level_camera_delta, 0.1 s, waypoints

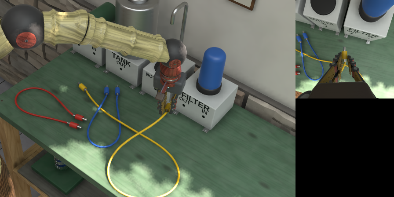R 138 1101 1061, 5 98 18, 94 1 -33, 17. Camera 1229, 5 71 71, 100 -7 0

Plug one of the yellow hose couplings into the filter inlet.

R580547475502520498483
